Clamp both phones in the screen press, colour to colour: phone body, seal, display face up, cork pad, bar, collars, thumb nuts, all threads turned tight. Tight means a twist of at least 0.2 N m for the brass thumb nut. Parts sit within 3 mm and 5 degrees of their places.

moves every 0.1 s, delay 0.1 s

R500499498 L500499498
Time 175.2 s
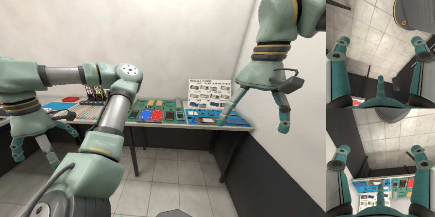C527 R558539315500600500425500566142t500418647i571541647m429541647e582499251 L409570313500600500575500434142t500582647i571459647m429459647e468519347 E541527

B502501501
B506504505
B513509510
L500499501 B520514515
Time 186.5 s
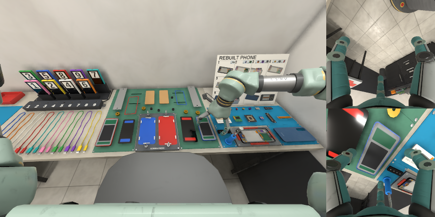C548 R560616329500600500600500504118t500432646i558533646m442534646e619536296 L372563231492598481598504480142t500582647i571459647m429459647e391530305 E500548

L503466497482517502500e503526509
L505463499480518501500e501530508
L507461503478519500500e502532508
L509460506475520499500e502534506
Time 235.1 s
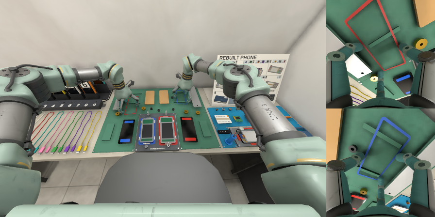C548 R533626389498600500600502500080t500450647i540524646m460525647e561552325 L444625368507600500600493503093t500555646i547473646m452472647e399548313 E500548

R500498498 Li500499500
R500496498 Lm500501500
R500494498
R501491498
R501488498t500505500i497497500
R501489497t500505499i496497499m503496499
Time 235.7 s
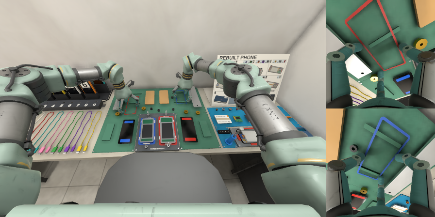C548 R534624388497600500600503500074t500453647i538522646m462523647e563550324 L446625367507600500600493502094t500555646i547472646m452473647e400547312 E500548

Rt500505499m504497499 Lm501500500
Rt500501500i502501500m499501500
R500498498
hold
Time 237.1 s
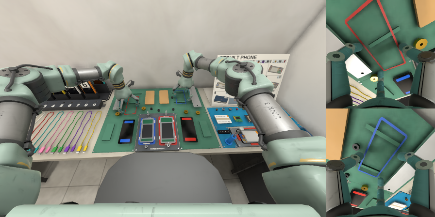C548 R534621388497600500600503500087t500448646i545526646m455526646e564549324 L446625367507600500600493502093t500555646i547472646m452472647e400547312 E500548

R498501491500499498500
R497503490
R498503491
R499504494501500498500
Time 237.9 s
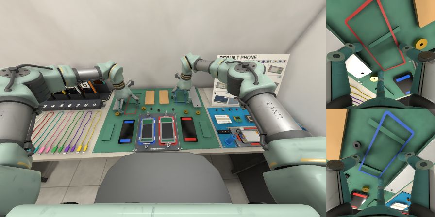C548 R533624386500600500600500501087t500448646i545526646m455526646e565549324 L446625367507600500600493502093t500555646i547472646m452472647e400547312 E500548

hold
hold
Rt500505500i495497500m505497500
Rt500508500i494497500m506496500
Rt500504500i495497500m505497500
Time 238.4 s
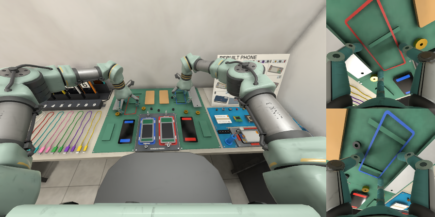C548 R533624386500600500600500501080t500452647i541524646m458524646e565549324 L446625367507600500600493502093t500555646i547472646m452472647e400547312 E500548

Rt500503500
Rt500505500i496497500m500500501
hold
Rt500505500i496497500
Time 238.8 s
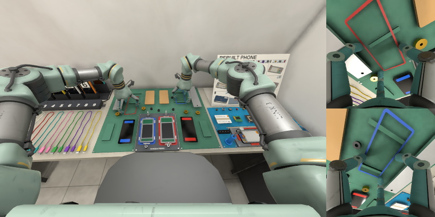C548 R531625387500600500600500501073t500457647i538522646m459524647e564550325 L444625367507600500600493503093t500555646i547472646m452472647e399548313 E500548

Ri497498500m505497499
Ri497498500m506496499
hold
R500500498t500503499
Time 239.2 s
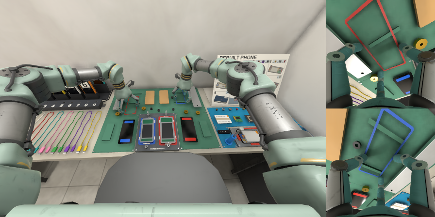C548 R531625387500600500600500501070t500457647i535521646m461523647e564550325 L444625367507600500600493503093t500555646i547472646m452472647e399548313 E500548

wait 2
R501498498
R501496498
R501494498
R501491498
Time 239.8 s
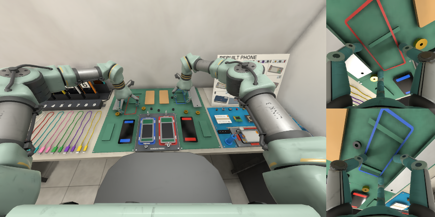C548 R531624387500600500600500501070t500457646i535521646m462524647e564549325 L444625368507600500600493503093t500555646i547472646m452472647e399548313 E500548

R501489498
R501488498 Lm500500501
hold
hold
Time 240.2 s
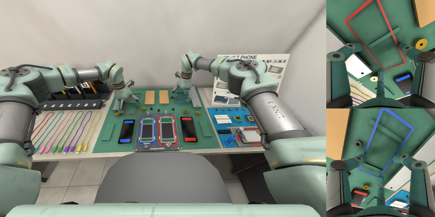C548 R533621385500600500600500501070t500457646i535521646m462524647e566547324 L446625367507600500600493502093t500555646i547472646m453472647e400547312 E500548

hold
R500498498
Lm499500499
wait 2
R500492497
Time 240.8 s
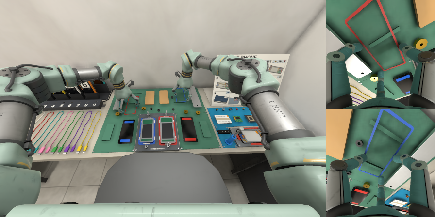C548 R533620385500600500600500501070t500457646i535521646m462524647e565546324 L446625367507600500600493502094t500555646i547472646m452473646e400547312 E500548

R498484495 Li501500501
R493473486499500500500
R485467476
R475468463499500501500
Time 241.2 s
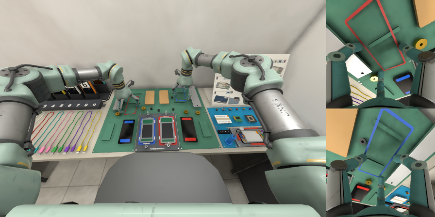C548 R531614383500600499600500501070t500457646i535521646m462524647e567541323 L446625367507600500600493502094t500555646i547472647m452472646e400547312 E500548

R467476454499500501500
R463485447498501501500 Lm501500500
R461492444
R460496443498501501500
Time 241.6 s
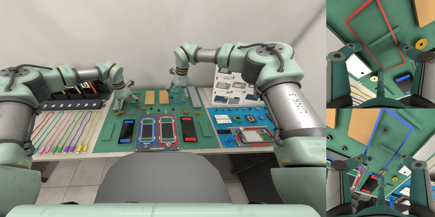C548 R518608369499600498600501501070t500457646i535521646m462524647e570535323 L444625368507600500600493503094t500555646i547472647m452472646e399548313 E500548

R459498443498500501500
R460499443498500501500
R460499443498500501500
R460499443498500501500
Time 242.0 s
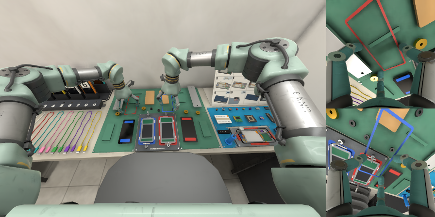C548 R505608351499600497600501500070t500457646i535521646m462524647e568533323 L444625368507600500600493503093t500555646i547472647m452472646e399548313 E500548

R460499443 Li501500499
R460500444498501501500
R460503444498501500500
R462508447497501501500 Li502500500
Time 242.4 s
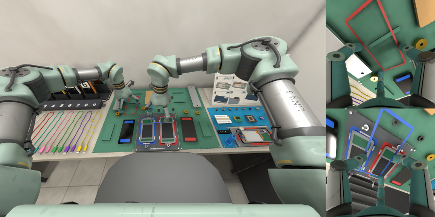C548 R492609333498600495600502500070t500457646i535521646m462524647e560533324 L444626368507600500600493503094t500555646i548473646m452472646e399548313 E500548

R465514451 Li501500500
R474519463 Li500500501
R484521475
R493518487
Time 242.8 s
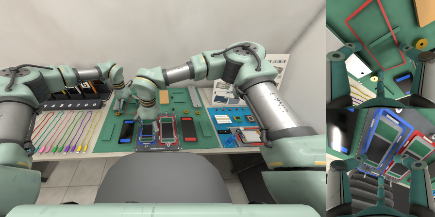C548 R482614320498600493600502499070t500457646i535521646m462524647e552538325 L444625368507600500600493503094t500555646i548473647m453472646e399548313 E500548

R498513494
R500507498 Li499500500
R501504499
hold
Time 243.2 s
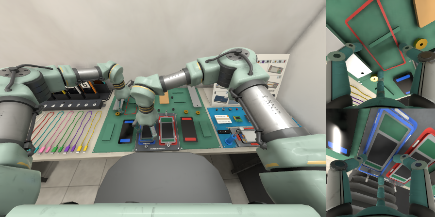C548 R482618319497600493600502499070t500457646i535521646m462524647e551540325 L445625368507600500600493503094t500555646i548472647m453472646e399548313 E500548

hold
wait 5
R501498500
R501498501 Li499500500
hold
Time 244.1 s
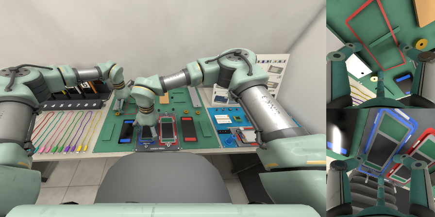C548 R482618319497600493600502499070t500457646i535521646m462524647e551541325 L445625368507600500600493503094t500555646i548473647m453472646e399548313 E500548

hold
R501499499
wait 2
R502502498
R502505498
R502507498499500500500
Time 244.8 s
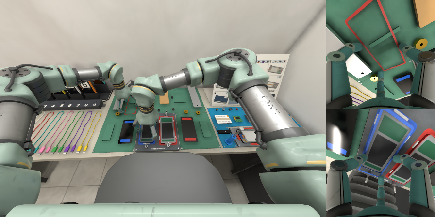C548 R482618319497600493600502499070t500457646i535521646m462524647e551541325 L444625368507600500600493503094t500555646i548473647m453472646e399548313 E500548

R502506499
hold
R501501500
R500500501
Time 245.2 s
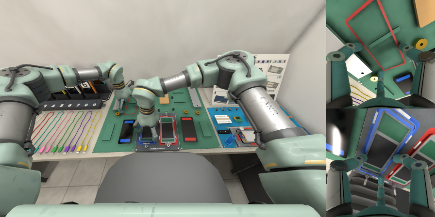C548 R482620319498600492600502499070t500457646i535521646m462524647e551542325 L444625368507600500600493503094t500555646i548473647m453472646e399548313 E500548

R500499502
hold
hold
hold
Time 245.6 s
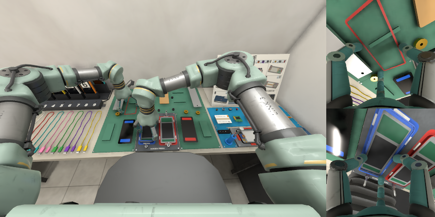C548 R482621320498600492600502499070t500457646i535521646m462524647e551542325 L444625368507600500600493503094t500555646i548473647m453472646e399548313 E500548

hold
Rt500501500i502500500m501498500
Rt500495500i507503500m496501500
Rt500492500i510505500m493502500
Rt500492500i509505500m493503500
Rm496502500
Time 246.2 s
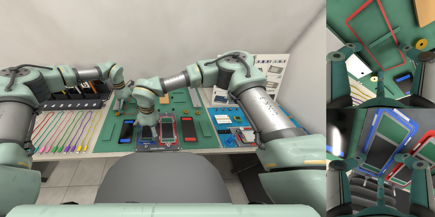C548 R482621320498600492600502499081t500451646i541524647m458524647e551542325 L444625368507600500600493503094t500555646i548473647m453472646e399548313 E500548

R501499499
hold
R501499500501499500500
R502499504503498498500 Li499499500
R503499508505497495500
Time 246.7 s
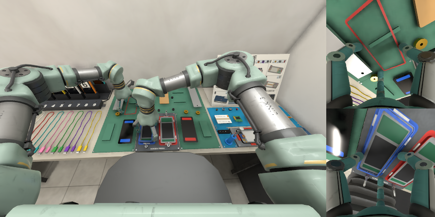C548 R482621321498600493600502500087t500448646i545526646m455526647e551542325 L445625368507600500600493503094t500555646i548472647m453472646e399548313 E500548

R503499509506496494500
R503499508505497495500
R502500506504497496500
R502500504
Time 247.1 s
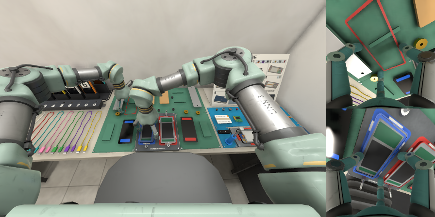C548 R483621324504600498600496504087t500448646i545526646m455526647e547539325 L444625368507600500600493503093t500555646i547472647m453472646e399548313 E500548

R502500502502499498500
Li500501500
R502499499
R503499499
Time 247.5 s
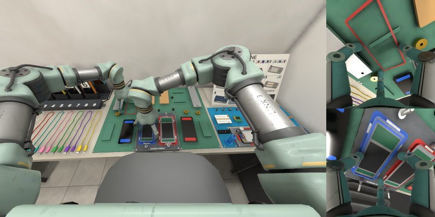C548 R483621324506600500600494504087t500448646i545526646m455526647e546539325 L444625368507600500600493503093t500555646i547472647m453472646e399548313 E500548

R504499499
R505499500
R505499500
R505499500
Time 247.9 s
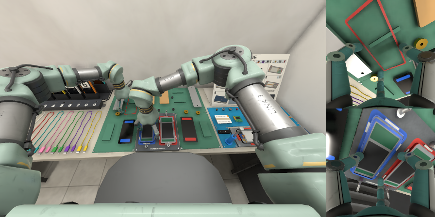C548 R484621325506600500600494504088t500448646i545526646m455526647e547539325 L445625368507600500600493503093t500555646i547472646m453472646e399548313 E500548

hold
R502500499 Li501500500
R501501499
R501502499
